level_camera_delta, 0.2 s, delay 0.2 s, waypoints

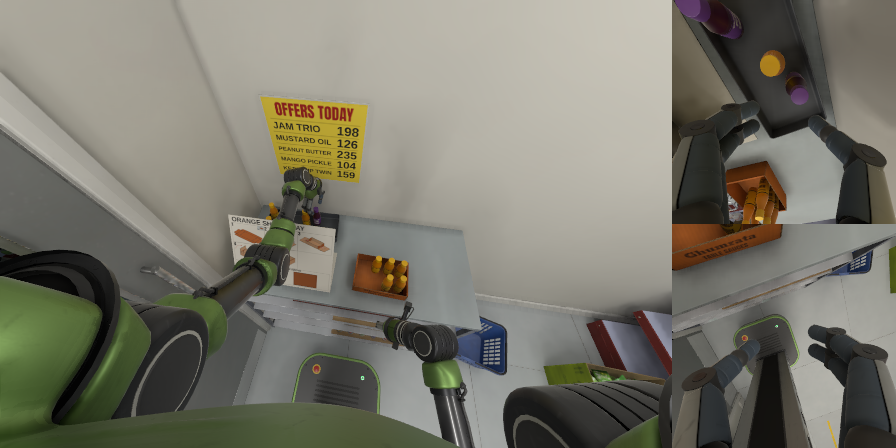R 193 786 129, 17 98 12, 91 -11 -40, 53, tips 0 -36 145, 12 34 147, -12 34 147. L -95 780 651, 1 100 0, 57 0 82, 54, tips 0 36 145, 12 -35 147, -12 -35 147. Base. Camera 948, 0 82 58, 100 0 0

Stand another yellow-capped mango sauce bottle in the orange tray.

R501500500501500500501t500500500i500500500m500500500 L446506508500491501499t500500500i500500500m500499500 B500499500
